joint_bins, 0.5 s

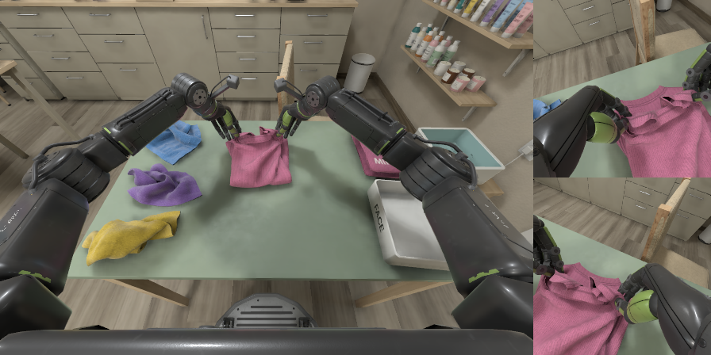R joints 71 21 -66 67 63 -63 48, 637 -43 69, -16 39 -91, 99 5 -15, 0, tips 17 46 121, 20 61 126, 3 57 125, -12 52 122, -28 55 109. L joints 72 28 -67 72 65 -67 53, 629 101 71, -18 -38 -91, -97 -7 22, 0, tips 18 -50 121, 26 -59 127, 3 -51 124, -13 -49 121, -27 -50 109. Torso joints 358. Base. Head 0 52. Camera 100 0 520, 61 0 -79, 0 -100 0

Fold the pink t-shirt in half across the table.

128 125 128 122 129 128 126 0 128 128 128 128 128 128 128 128 128 128 128 128 128 128 128 128 126 128 124 129 128 126 2 128 128 128 128 128 128 128 128 128 128 128 128 128 128 128 128 128 128 128 128 128
